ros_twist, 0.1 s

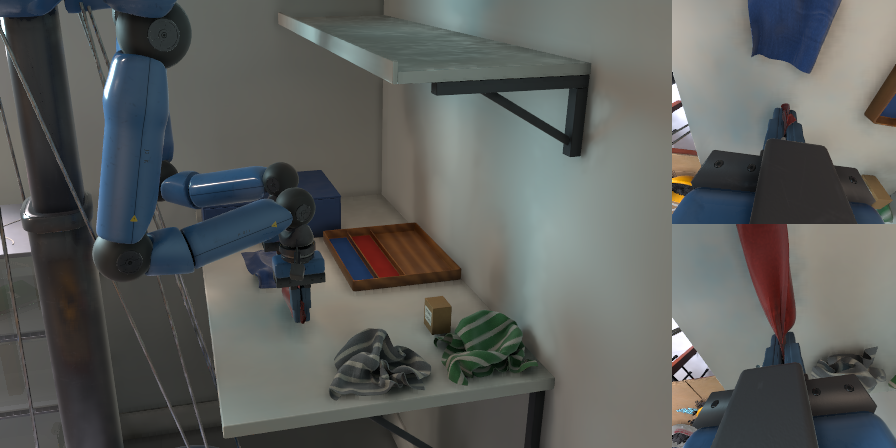R 311 -171 58, 2 0 -100, 100 -8 2, 8. L 326 8 58, 2 0 -100, 100 -8 2, 7. Base. Camera 14 -1373 709, 28 89 -35, 95 -30 -1

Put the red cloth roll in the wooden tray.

right_twist: {linear: {x: 0.007, y: 0.002, z: 0.055}, angular: {x: 0.00, y: 0.00, z: 0.00}}
right_gripper: {position: 0.004}
left_twist: {linear: {x: 0.007, y: 0.003, z: 0.056}, angular: {x: 0.01, y: -0.03, z: 0.00}}
left_gripper: {position: 0.005}
cmd_vel: {linear: {x: 0.000, y: 0.000}, angular: {z: 0.00}}
